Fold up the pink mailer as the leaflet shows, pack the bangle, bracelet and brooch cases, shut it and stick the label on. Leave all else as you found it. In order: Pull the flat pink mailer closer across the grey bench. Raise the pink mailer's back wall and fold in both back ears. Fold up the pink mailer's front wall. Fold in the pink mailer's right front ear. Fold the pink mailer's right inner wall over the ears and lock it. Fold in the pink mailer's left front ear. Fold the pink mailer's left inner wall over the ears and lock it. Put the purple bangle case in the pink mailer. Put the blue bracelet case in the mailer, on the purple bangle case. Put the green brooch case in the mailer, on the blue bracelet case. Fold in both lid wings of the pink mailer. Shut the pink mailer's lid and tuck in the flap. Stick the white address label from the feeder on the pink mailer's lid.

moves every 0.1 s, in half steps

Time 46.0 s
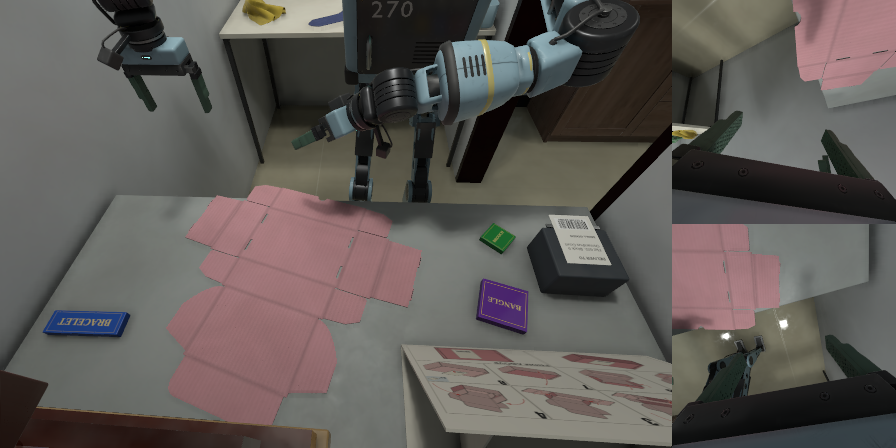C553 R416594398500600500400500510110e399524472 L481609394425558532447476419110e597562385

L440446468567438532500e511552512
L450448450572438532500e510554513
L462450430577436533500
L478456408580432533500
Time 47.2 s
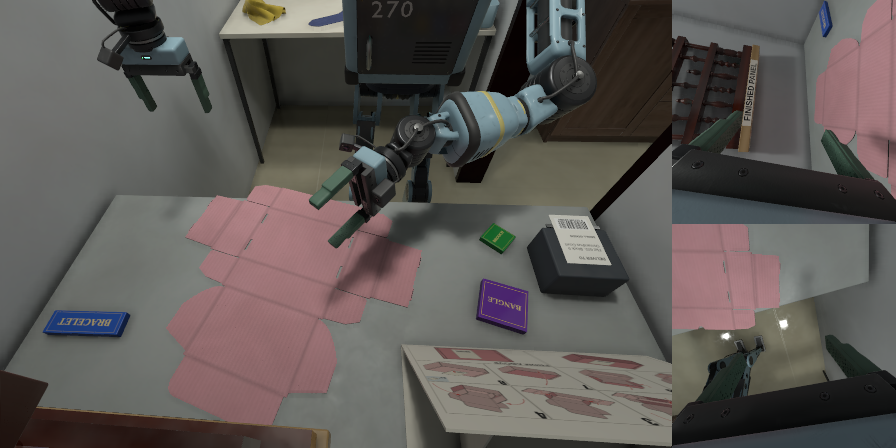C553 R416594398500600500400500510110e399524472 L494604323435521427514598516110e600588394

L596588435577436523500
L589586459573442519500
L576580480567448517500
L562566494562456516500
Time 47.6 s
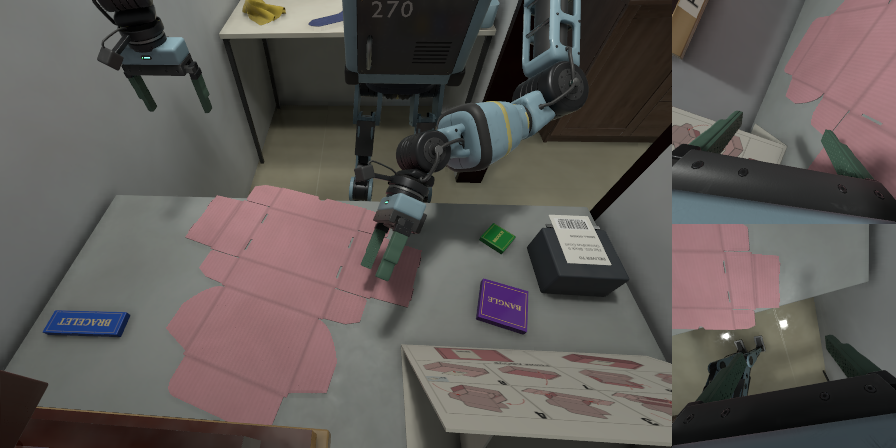C553 R416594398500600500400500510110e400524472 L513622316462555425482575564110e600592396

L546556507559464513500e493494496
L535542514553470511500e492490494
L525530521548474511500e493492496
L518522525544480510500e493492496
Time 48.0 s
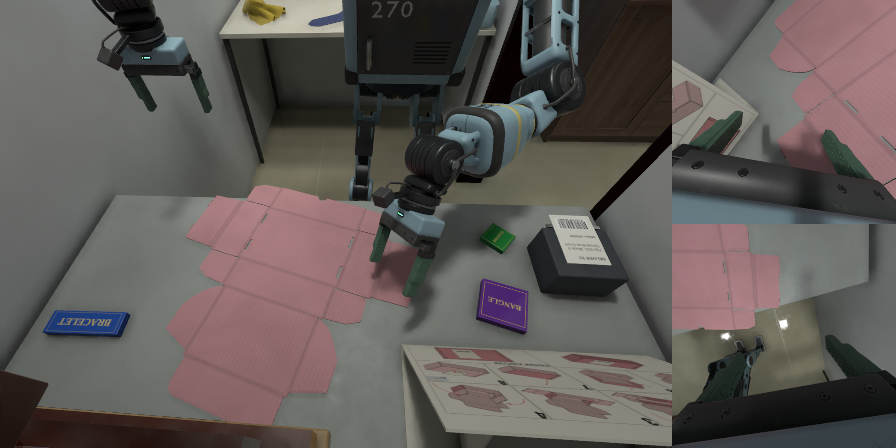C553 R416594398500600500400500510110e400524472 L520631319471578445459542581110e598591396

L512514526539484509500e493492496
L508510528536486510500e493494496
L504508527534488510500e495494496
L499504526529492509500
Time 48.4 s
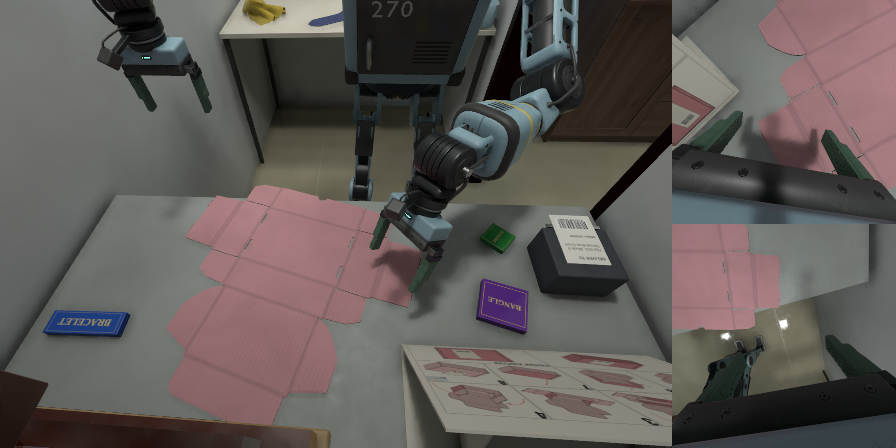C553 R416594398500600500400500510110e400524472 L522633325469588465448515584110e597589395

L499500523525494505500
L499498520519496505500
L498500514515496504500
L499500510510498503500
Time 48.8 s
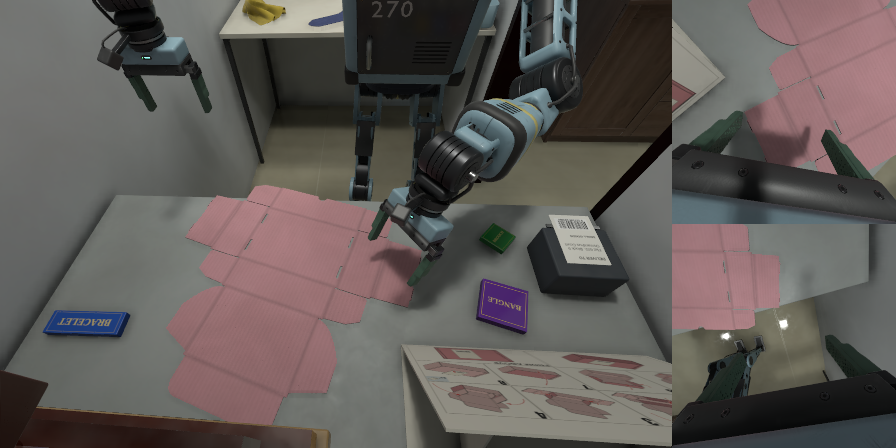C553 R416594398500600500400500510110e400524472 L522633329466591476445502584110e596589395

L501498506506498502500
hold
hold
hold
R516506484488502493500
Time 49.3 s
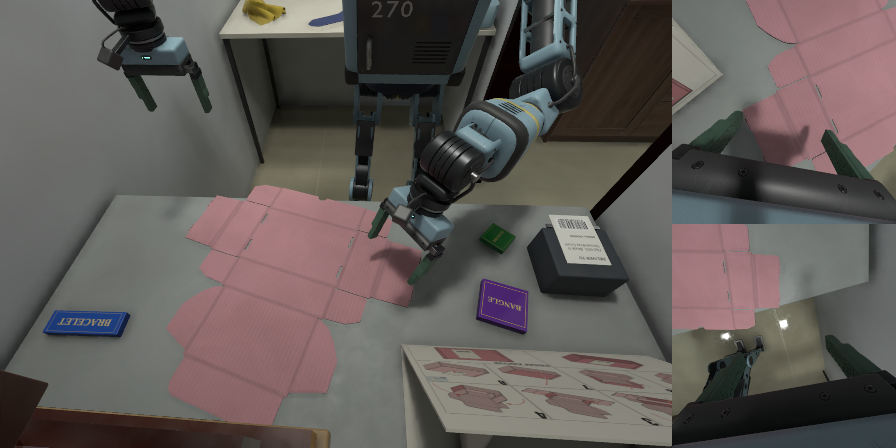C553 R416594398500600500400500510110e400524472 L522633330466591477445500583110e596589395

R534510469475506487500
R538510464469508484500
R538510464467508483500
R539512462469508482500
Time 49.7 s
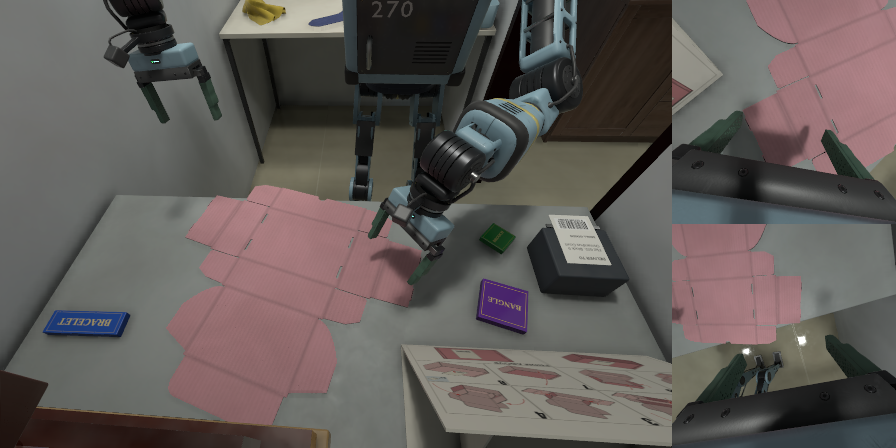C553 R423596391511597479402514514110e397535477 L522633330466591477445500583110e596589395

R539512462470508483500
R541510464469506484500
R541510464469506484500
R539510462469508484500
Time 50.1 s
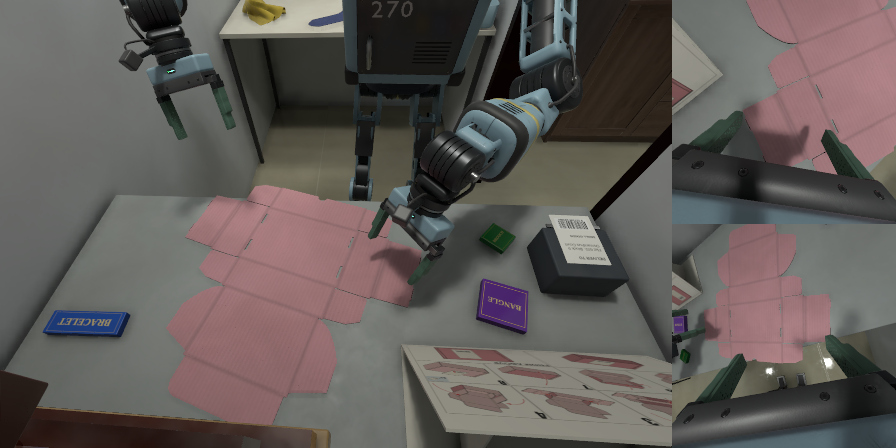C553 R433599383521587456405530513110e396549480 L522633330466591477445500583110e596589395

R539510462469508484500
R539512462470508483500
R536512463469508482500e509564508
R538510464467506483500e515582507
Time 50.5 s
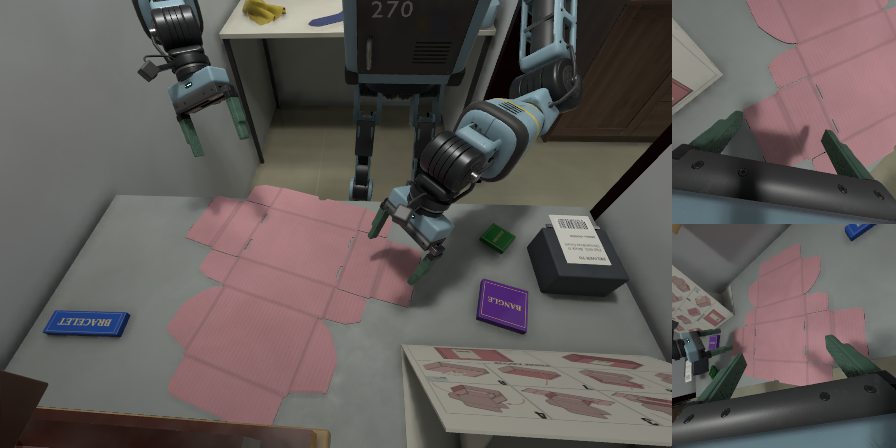C553 R441601374528571435411545510110e397561482 L522633330466591477445500583110e596589395

R540512465472506484500e522590502
R543510461485506487500e529594475
R547512456499504492500e534586447
R552516450515500494500e545588418
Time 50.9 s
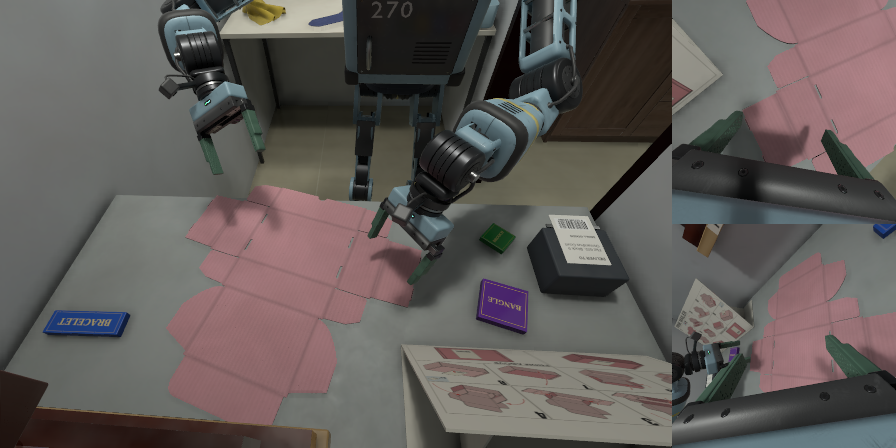C553 R451604366532560426416554508110e403581476 L522633330466591477445500583110e596589395

R555516447527498496500e560584394
R562518445534496497500e562556380
R566516443535496495500
R566516443535498495500 L500500500
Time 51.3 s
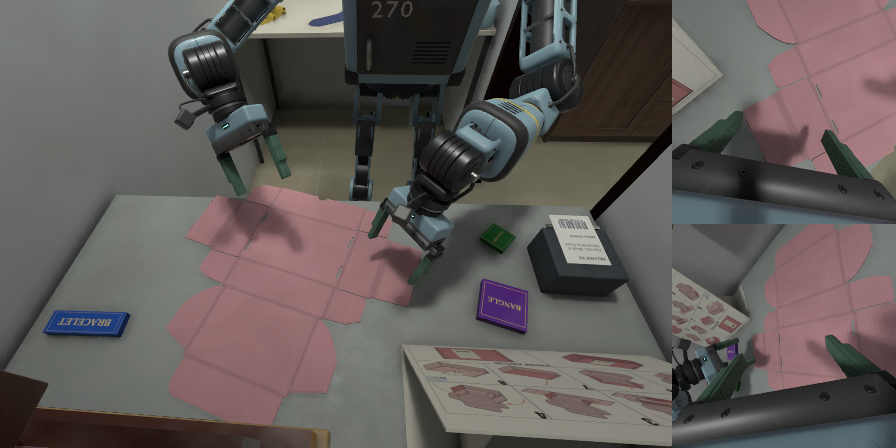C553 R464607353535574443418553519110e416594451 L522633330466591477445500583110e596589395

R564516442535498498500
R564516442535496498500
R564516442534496497500
R547510459525498498500
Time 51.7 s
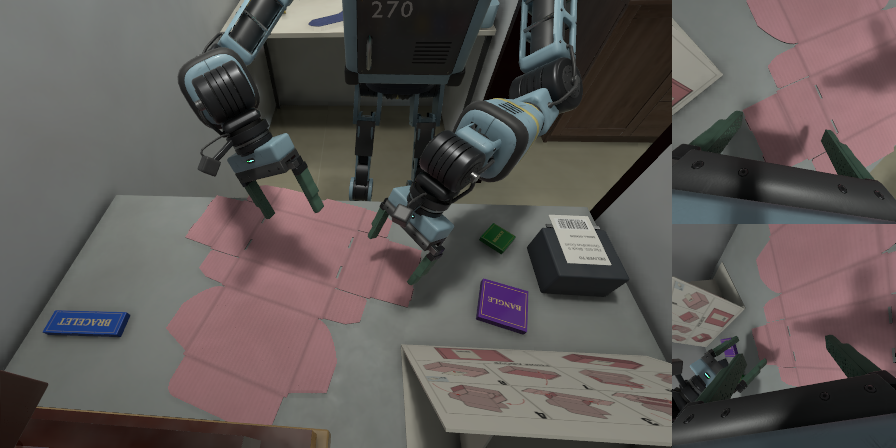C553 R478611340538586466418548531110e432591426 L522633330466591477445500583110e596589395

R520504483
hold
R499500502500500500500
R500500500
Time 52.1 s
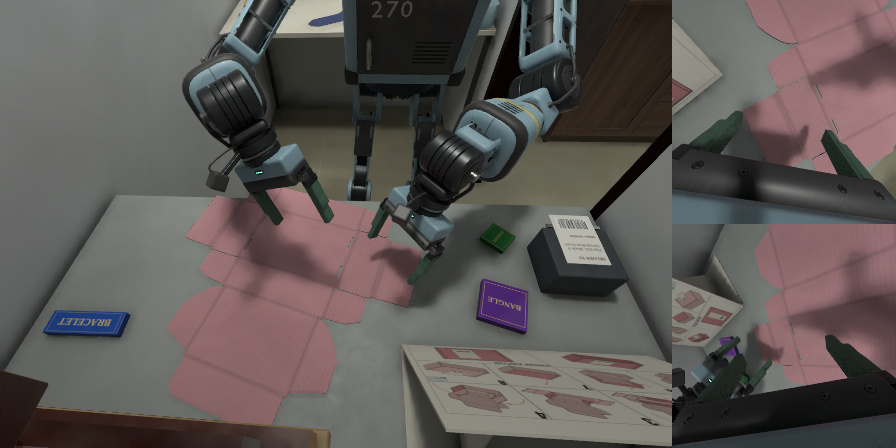C553 R481612338538588470418547533110e436590422 L522633330466591477445500583110e596589395

hold
B500499500
B499495500
B498489501
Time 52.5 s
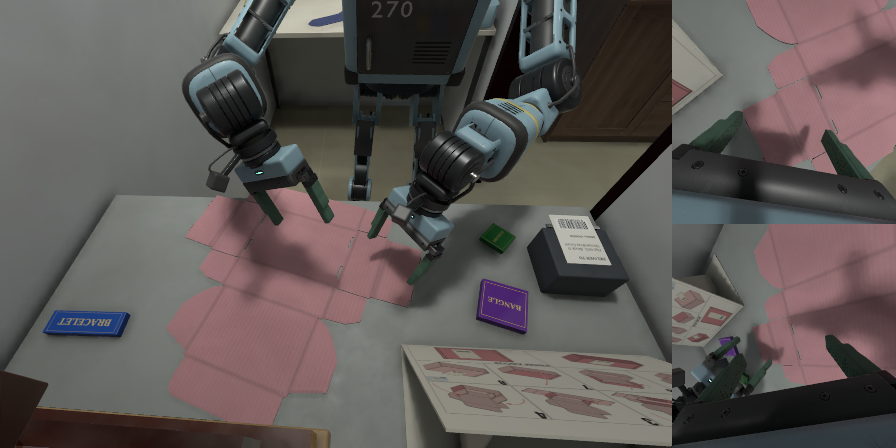C553 R481612338538588470418547533110e435590422 L521633330466591477445500583110e595589395

B497483502
B496478502
B495474502
B495470502
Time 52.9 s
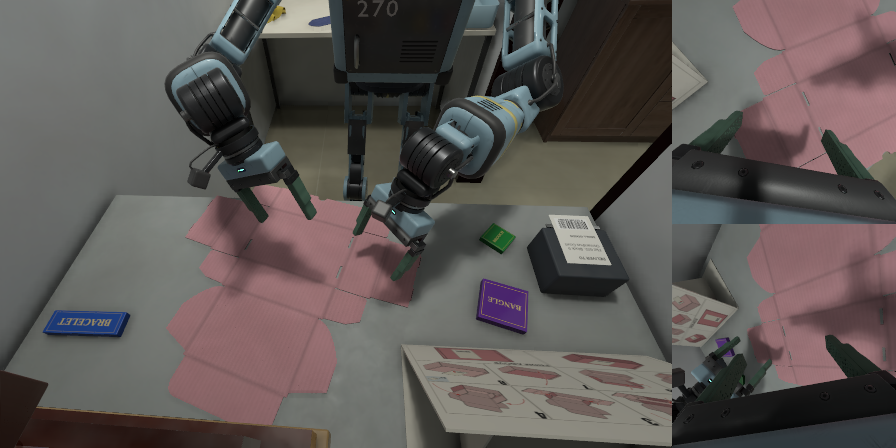C553 R472612340538588471418547532110e426590424 L513633332466591477444500583110e587589398

B495468502
B494466502
B494465503
B494465503
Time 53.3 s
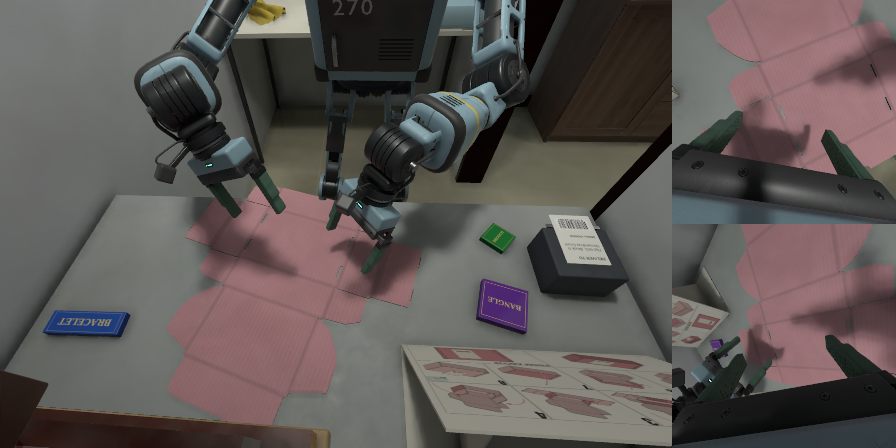C553 R458612344538588471417547532110e412590428 L499633336466591477444500583110e573589402

B494466503
B494467503
B495470502
B496473502
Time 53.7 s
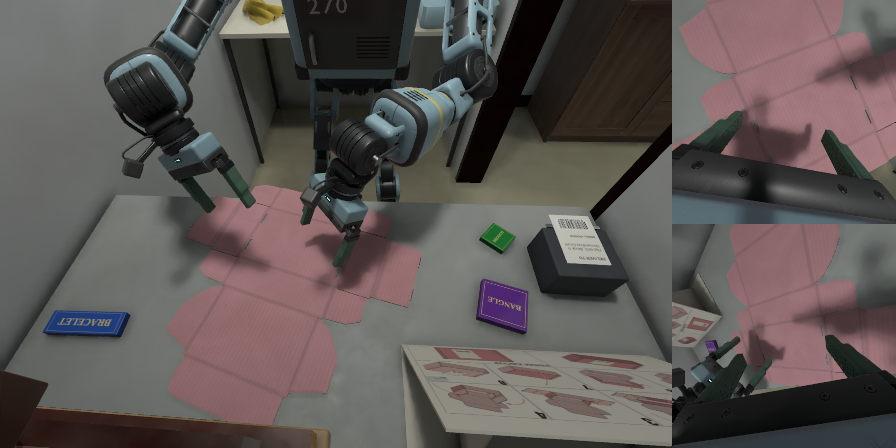C553 R445612347539587471417547531110e398590430 L486633340466591477443500582110e559589407

B496477502
B497482501
B498487501
B498492501
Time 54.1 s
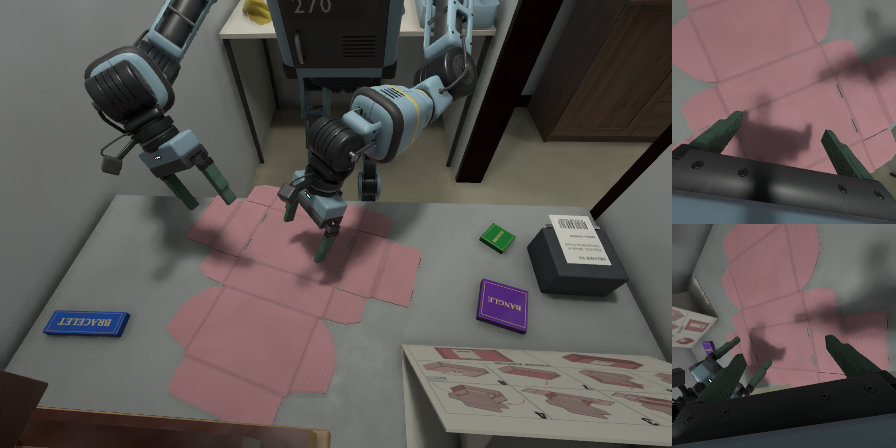C553 R437612349539587471417547531110e390590432 L478633342467591476443500582110e551589409

hold
hold
hold
hold
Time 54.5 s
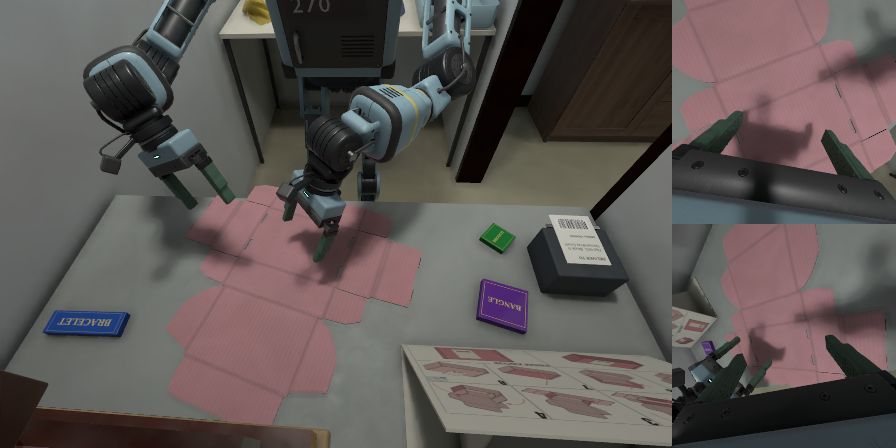C553 R437612349539588471417547530110e389590432 L478633342466591476443500582110e550589409

hold
hold
hold
R504540498 L507526498
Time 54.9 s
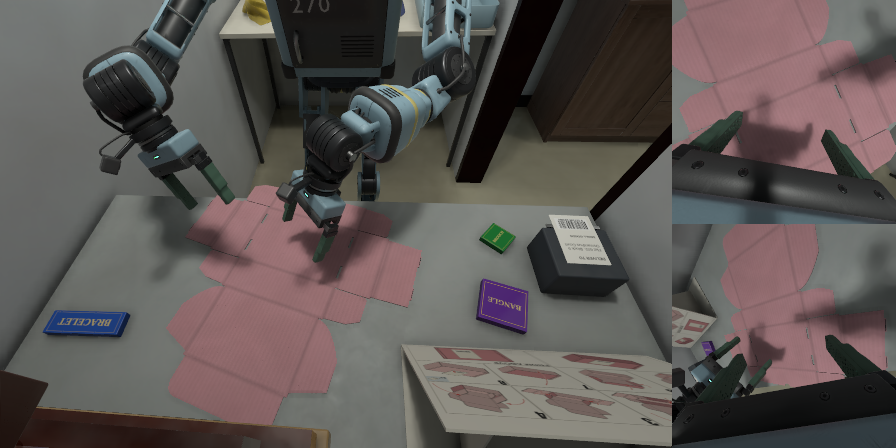C553 R437612349539588471417547530110e389590432 L478633342466591476443500582110e550589409

R505580497 L511552496
R505598497 L511564496
R504590495 L509556495
R507588498 L508542496
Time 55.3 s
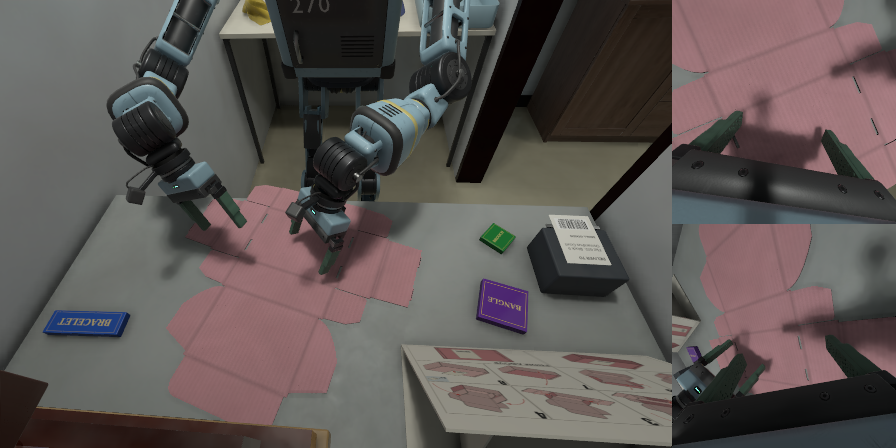C553 R438631348539588472417547530110e392596436 L480645341467591477443500582110e550592411

R507578498 L503526500
R503556497 L500518500
R500534500 L500516500
R500516500 L500510500
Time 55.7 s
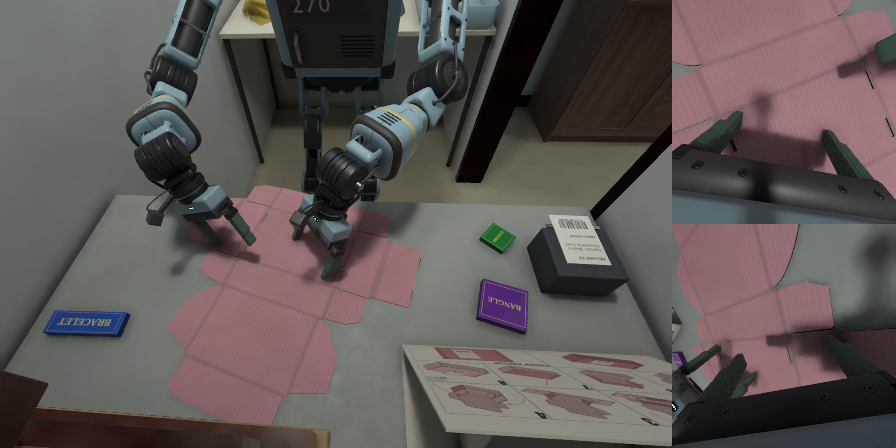C553 R439643348539587471417547530110e395600437 L481649341467591476443501582110e549593412

hold
hold
hold
R510508516500494500500 L512512529503494500500
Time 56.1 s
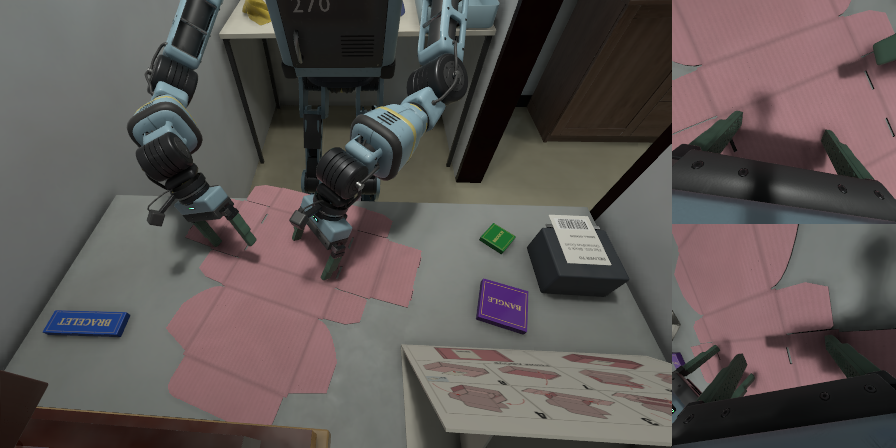C553 R439643348538588471417546530109e396600437 L481650341467591476443501582110e549593412

R520508532498488499500 L527512559503490500500
R527508543500488497500 L535512574503488500500
R529508543503488497500 L535514574504488498500
R531508541504488495500 L533514572505486497500
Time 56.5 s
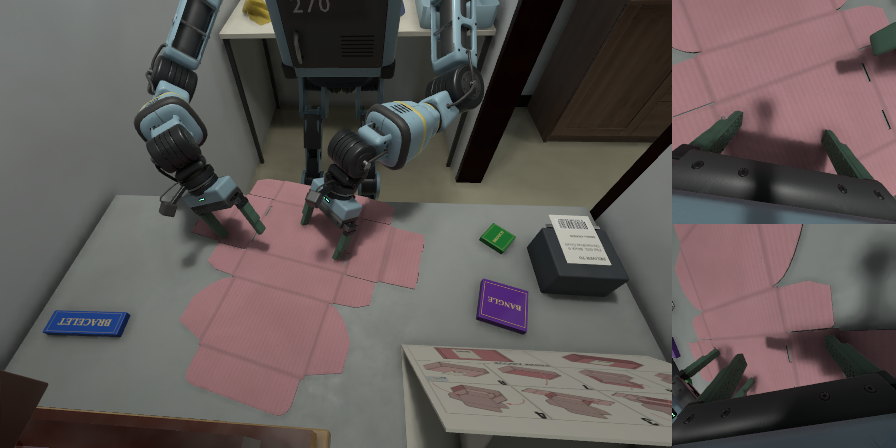C553 R443643355540588473414545522110e393602441 L486649354467590472436501577110e563603419

R529510540504488495500 L533514572505486497500e551526532
R529510543503488497500 L533514572505488497500
R529510543503488497500 L533514572507488498500
R531510541502488494500 L535514574507488498500
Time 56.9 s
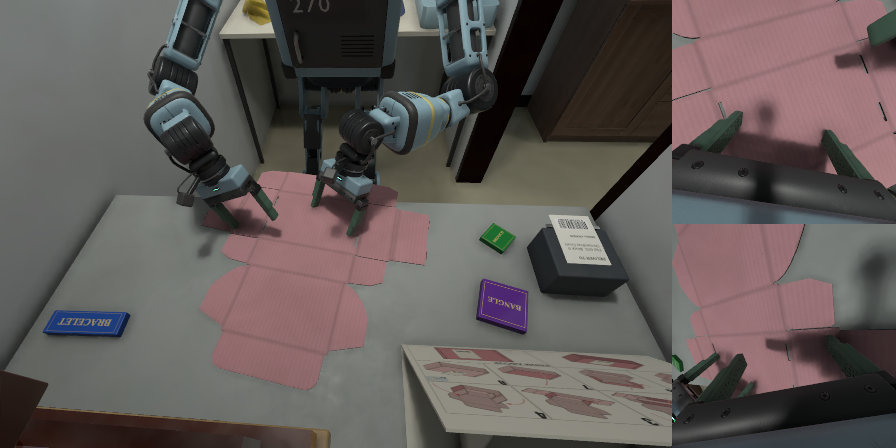C553 R449643363542588478412545514109e392604444 L493649368470590469429501570110e573608427

R528508539502488494500 L533514569505488497500
R519508527 L521514546
hold
hold
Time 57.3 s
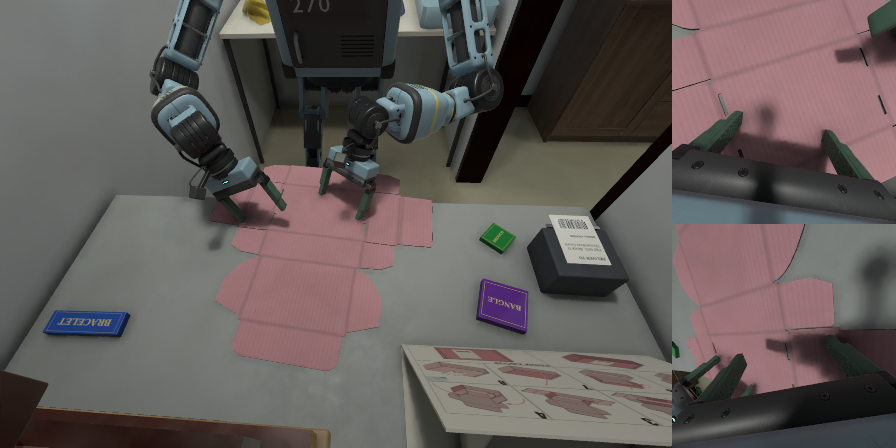C553 R452643368543588480411546509110e392605446 L497649377472590467425501566110e579611432

hold
R508508509503494497500 L502512525506492499500
R510508513503488497500 L504512542506486499500
R509508511503490497500 L503512534
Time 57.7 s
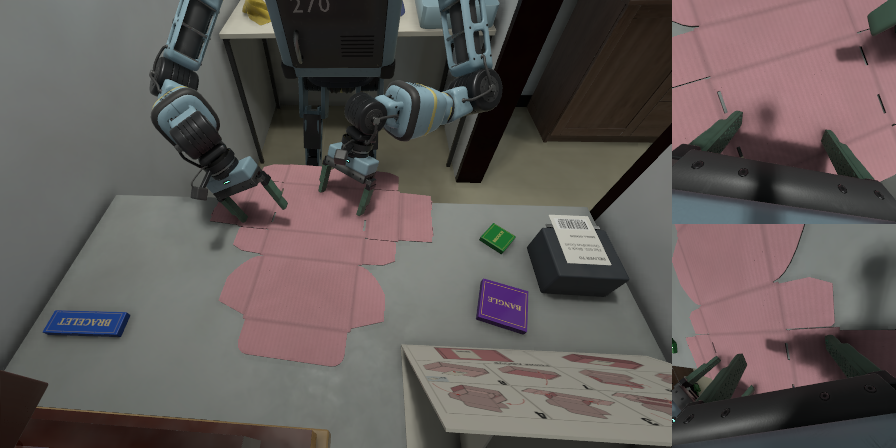C553 R453643369544588482411546505110e392605445 L497649381474591466422501562110e579612433

hold
hold
L501512506
L500510503
L495500488503506500500
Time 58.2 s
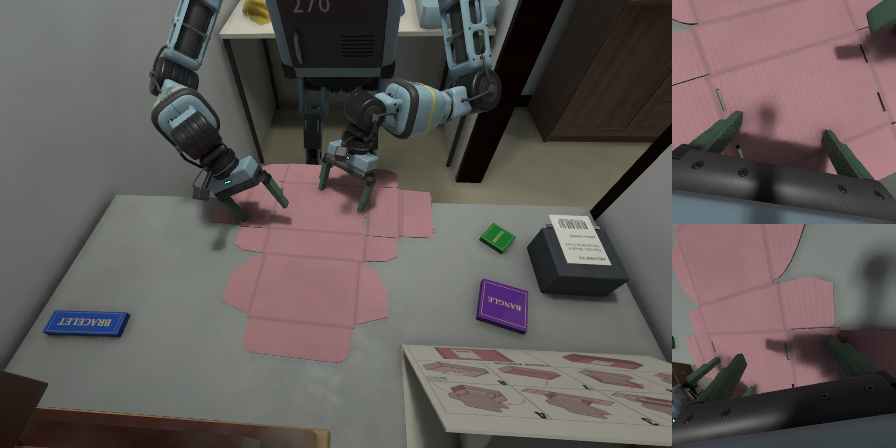C553 R453644369544588483411545504110e392605445 L497649382475591466421501562110e579613434

L490490471503514500500
L492500472
L497514487502504501500
L500516500
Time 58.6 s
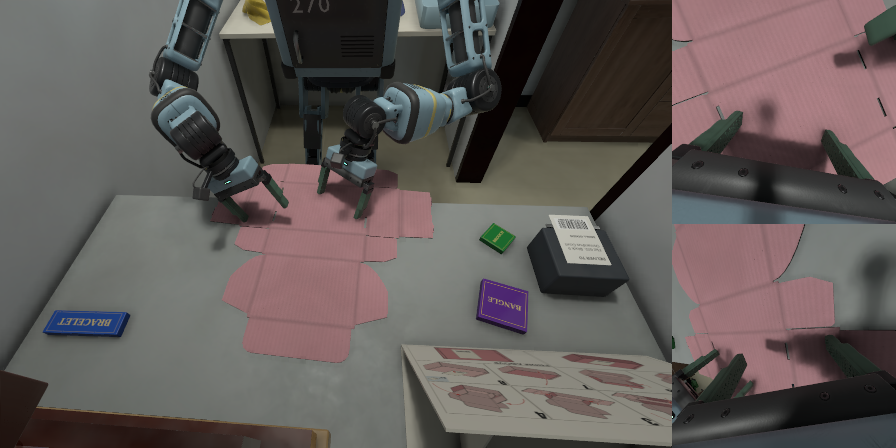C553 R453643369544588483411546504110e392605445 L496649378473591469425501567110e577611431

hold
hold
R476474504503500497460e476486504
R453444503502500494460e458472504
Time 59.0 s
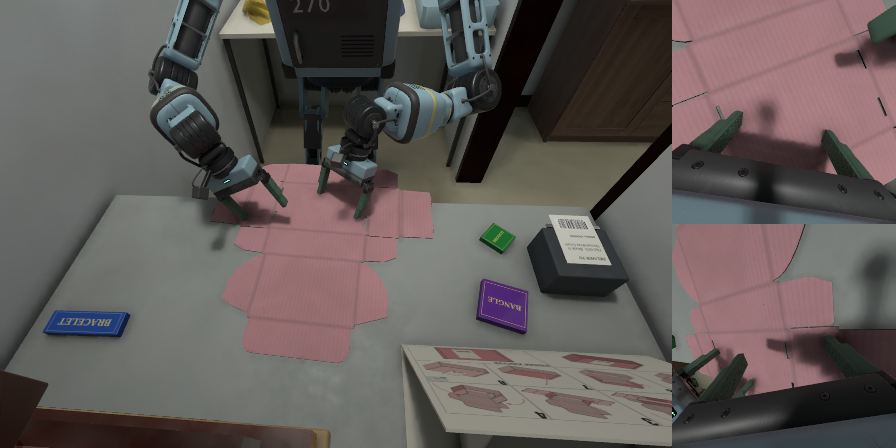C553 R451642370545588484411546504100e390604445 L496649378473591469426501567110e577611431

R448446493498494483460e461476509
R455472491498484475500e477488512 L500510500500500500500
R458486485497482472500 L500510500489500501500
R457490483497482469500 L500508500475500502500
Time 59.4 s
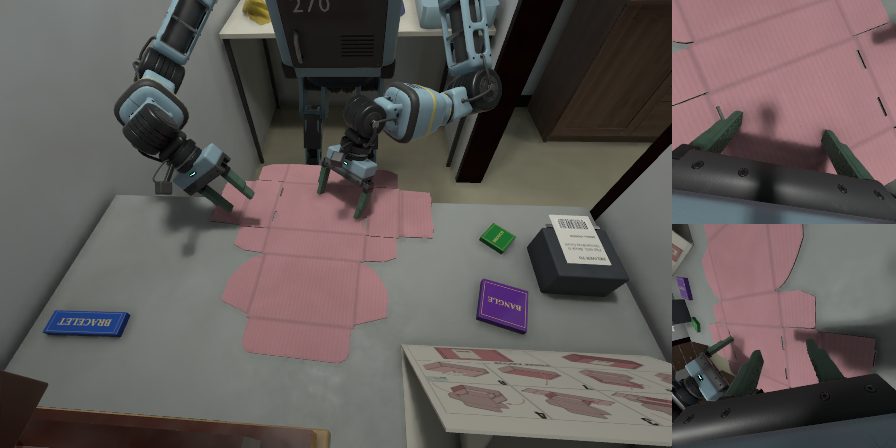C553 R441633368559579487420559495060e384600447 L496649378472590465426503567110e578611432

R454494483497482469500 L502506501467498501500
R456494481496482471500 L502506501467498501500
R460494482496482471500 L502508501467500501500
R466496482496482471500 L500508500469500500500
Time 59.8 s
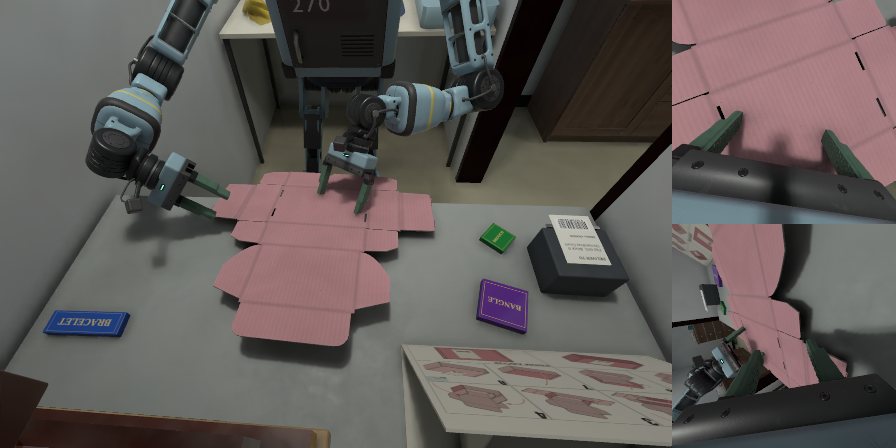C553 R431631364578563495437576484060e385598444 L496648378470577444425517564110e582614439

R483504486496482471500 L500510500481498497500e507508514
R503514490496482471500 L501512498494498498500
R522522492497482472500
R532522496496484473500
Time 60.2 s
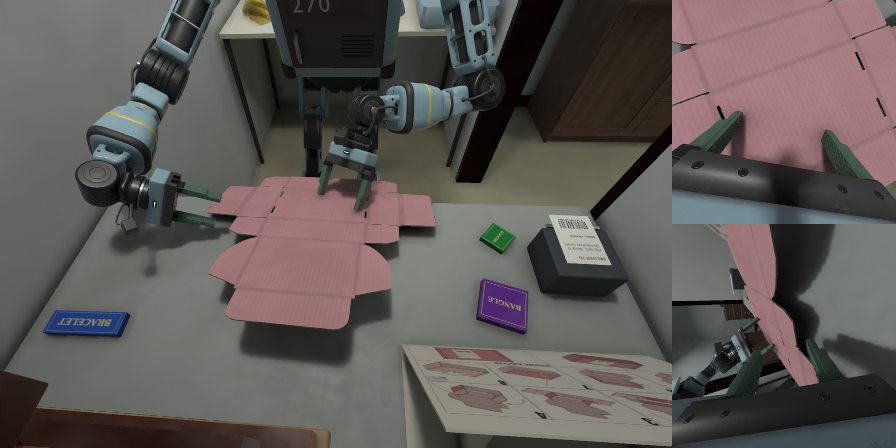C553 R431633362590543505459587474060e394595434 L496647379470572438425522563110e584615440

R525516498498490483500
R508508499
hold
hold
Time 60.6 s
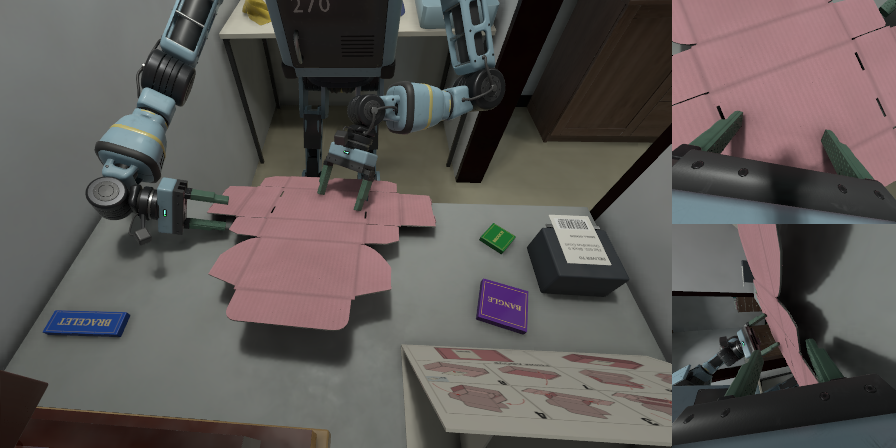C553 R434635362593536509467590471060e399593429 L496648379470572438425522563110e584615440

hold
hold
R500504497500500500500
hold
R500502497
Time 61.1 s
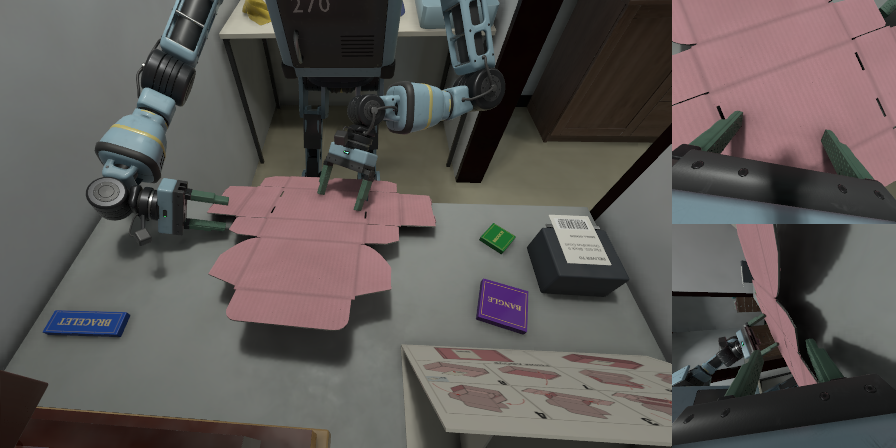C553 R434635361593537508467590471060e399593429 L496648379469572438425522563110e584615440

hold
hold
R523510498506500499500
R545516496512500502500
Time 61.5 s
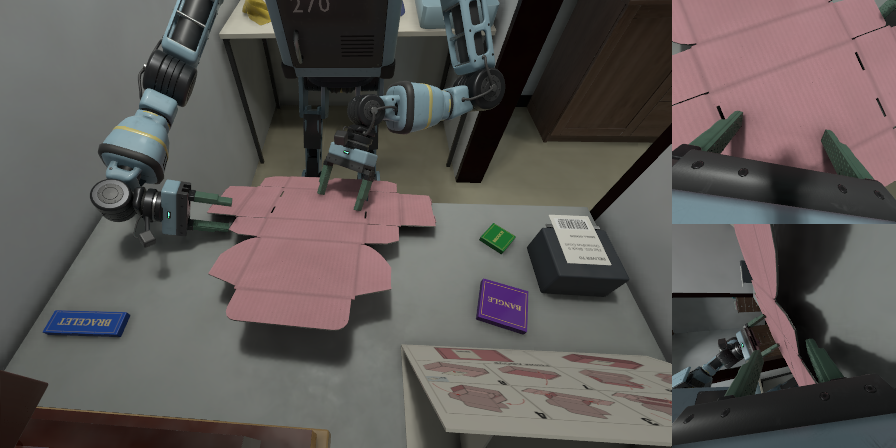C553 R437637361593536510467591474060e400593428 L496648379470572438425522563110e584615440

R547508497512504510500
R534496497507506519500
R526492501504508527500
R521490500503510528460
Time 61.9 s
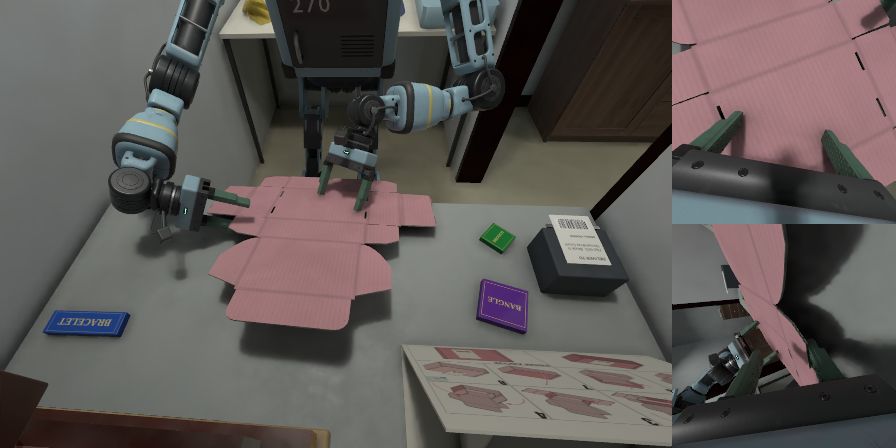C553 R445636361586550507452585480059e399598433 L496648379470572438425522563110e584615440

R513496500503506518460
R503502497502502507460
R498506496502500501463
R497506497502500501500
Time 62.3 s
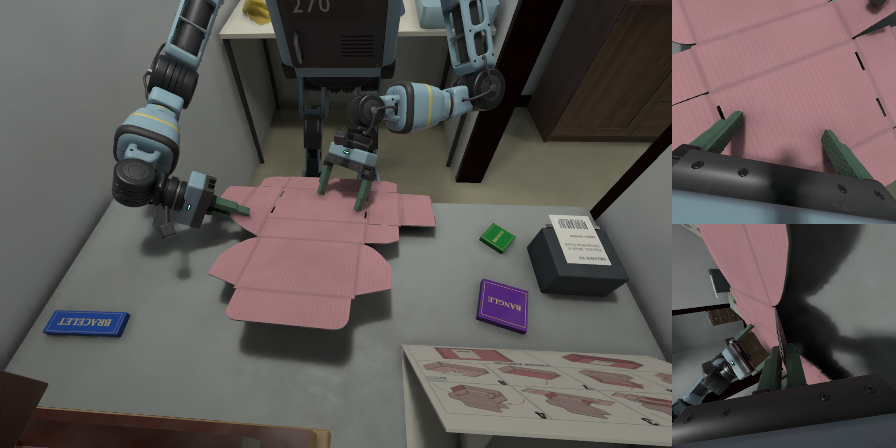C553 R445636361583556506446582483003e398599434 L496648379470572438425522563110e584615440

R497508497500502503500
R497508497497502503500
R497512500486500507500 L501514496511500496500
R497516503473498511500 L501516496519500495500
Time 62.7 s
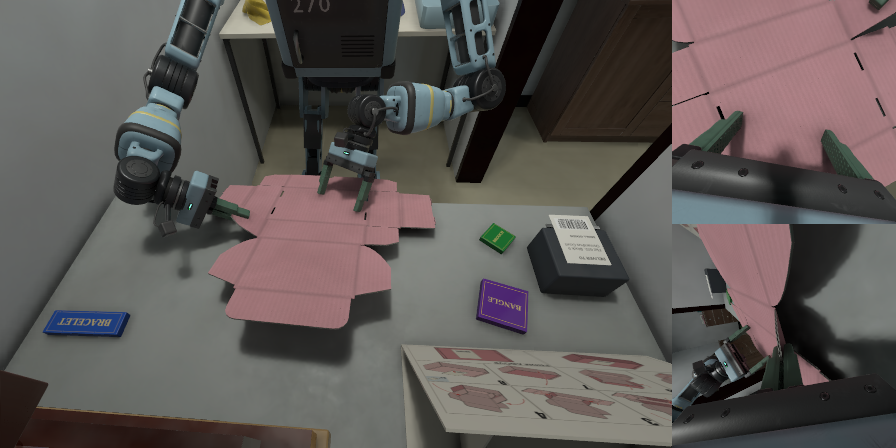C553 R446637361581559502443579477002e397600435 L496648378469576443426518564109e583614439

R498516506466496513500e471516538 L501516496524498494500
R496516507463494516500e471514538 L501516496525498495500
R498518509465492517500e474516538 L500516497525498495500
R497520510465494517500e478518539 L500516497525498495500
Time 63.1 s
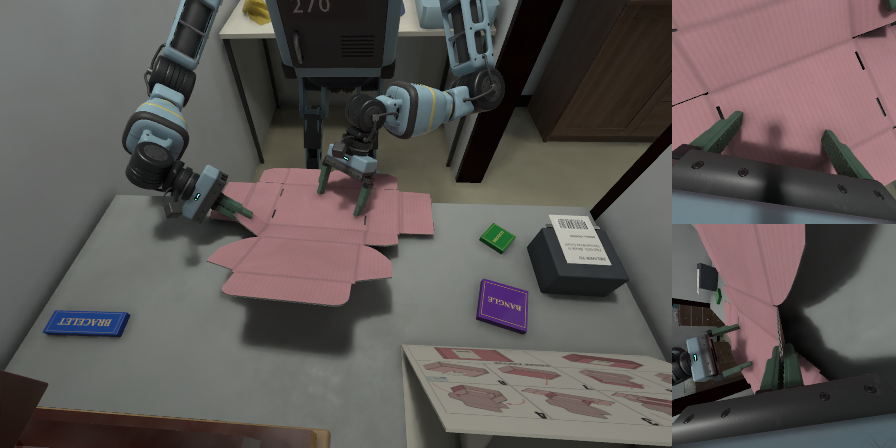C553 R446640362575565487437564456004e391604444 L496649378471586458426508567109e581612434

R497522513463494519500e477516543 L501516498524498496500
R497522513465494520500 L501514498521498497500
R496518515465496520500 L501512498514498496500
R497514516465498520500
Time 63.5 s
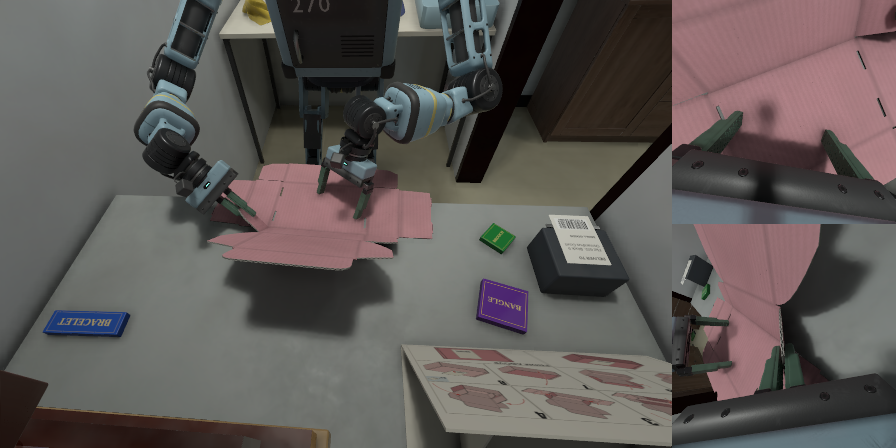C553 R447642365569566469432543441005e387607454 L496649378473591469426501567110e577610431

R497518516466498521500 L501512498503500500500
R496520515467500524500
R496522515467502524500
R496524515467502524500
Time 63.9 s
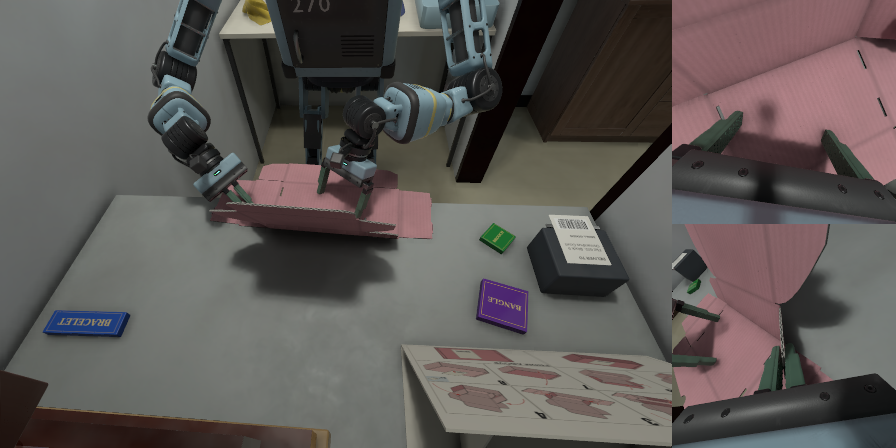C553 R448642368561562450427519434006e384610464 L496649378473591469426501567110e577610430

R495526512468504523500
R495526509469506521500
R493528502480504517500
R493526496
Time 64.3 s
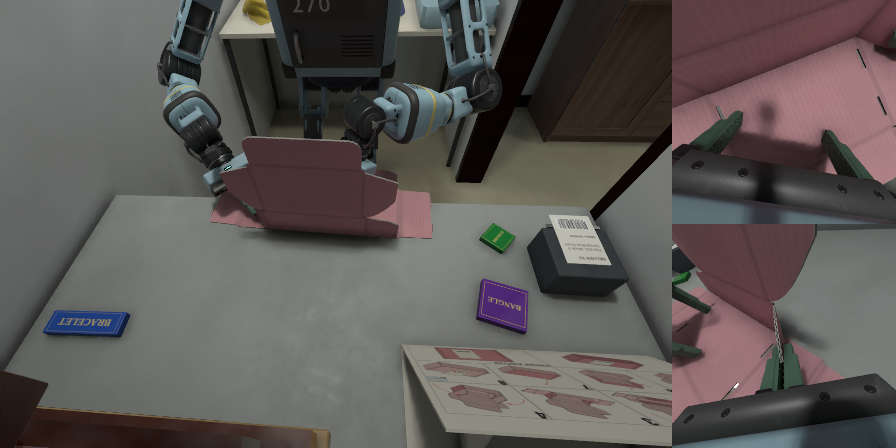C553 R448645371556555438425501434003e383613473 L496649378473591469426501567110e577610430

hold
hold
L514478496505496504460
L528448492507492511460
